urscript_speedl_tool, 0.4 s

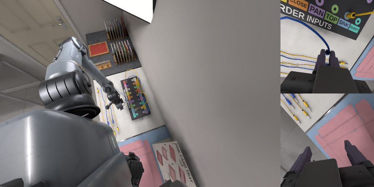R -85 766 -159, -27 96 5, 95 28 -17, 94. L -177 870 210, 13 97 -19, 47 -23 -85, 15. Head 64 68. Camera 994, 0 93 37, 100 0 0

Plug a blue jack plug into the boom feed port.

speedl(in_tool([0.000, 0.000, 0.000, 0.00, 0.00, 0.00]), a=5) # right
rq_move(0) # right
speedl(in_tool([0.100, -0.047, -0.013, 0.01, 0.58, 1.03]), a=5) # left
rq_move(255) # left
set_head([0.00, 0.00])
